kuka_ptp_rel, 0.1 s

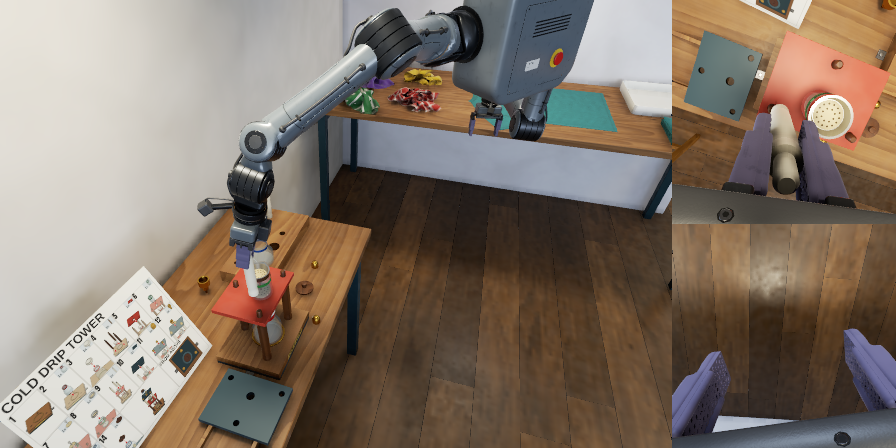R joints -6 -11 38 107 -38 -98 34, 329 -380 910, 0 1 -100, 58 82 0, 94. L joints 61 127 -113 74 -34 27 -80, -45 836 1103, 14 16 -98, 76 -65 0, 23. Torso joints 606. Base. Camera -756 1049 1763, 66 -42 -62, -54 -84 -1

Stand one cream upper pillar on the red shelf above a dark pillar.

L: PTP_REL {A1 1.76, A2 -0.70, A3 -2.35, A4 -0.70, A5 1.11, A6 -0.86, A7 0.83}
L: GRIP(10.8)
